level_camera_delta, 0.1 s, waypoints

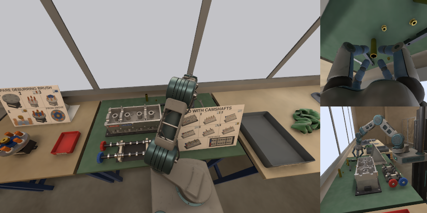R 226 644 603, 16 95 26, -25 -21 94, 41, tips 0 -30 157, 30 0 157, 0 30 157, -30 0 157. Base. Head -6 49. Camera 743, 0 75 66, 100 0 0

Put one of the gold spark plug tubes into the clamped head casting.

R504520506501500499500t500500500i500500500m500500500r500500500 B501500500 E499500
